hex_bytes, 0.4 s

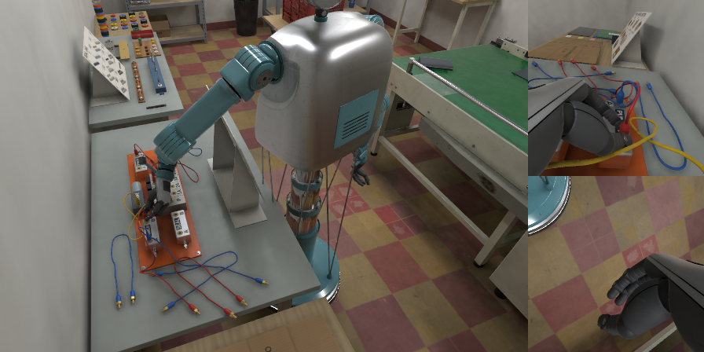R 522 1191 1289, 60 70 -39, -37 67 64, 25, tips 15 27 124, 21 67 125, 4 67 126. L -387 919 815, -58 67 -47, -62 1 78, 3, tips 15 -33 125, 17 -57 126, 6 -45 63. Base. Camera 1795, 1 67 75, 100 -2 0

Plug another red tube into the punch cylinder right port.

800800800800800800BC78008008008008008008008008007E07FD824800800800FFF80C7AB7D78148567D6800800800800800800
